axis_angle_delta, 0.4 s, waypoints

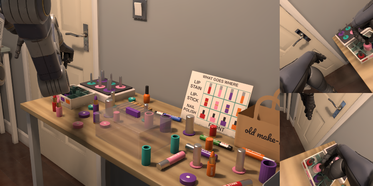R 425 197 150, -1 2 -100, 86 51 0, 7, tips 15 35 124, 24 56 125, 6 58 125, -10 42 57, -21 41 52. L 382 379 192, 0 0 -100, -100 0 0, 96, tips 15 12 123, 21 -106 124, 4 -106 125, -13 -107 122, -28 -104 102. Base. Camera -341 -1016 539, 68 65 -33, 70 -72 2

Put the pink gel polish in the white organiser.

right position: 0.1 -0.3 -4.5; gripper: 0.0; thumb: 0.1 0.5 -0.1; index: -0.1 -0.3 -0.1; middle: 0.0 -0.3 -0.1; ring: 0.0 0.0 0.0; little: 0.0 0.0 0.0
left position: 0.0 0.0 0.0
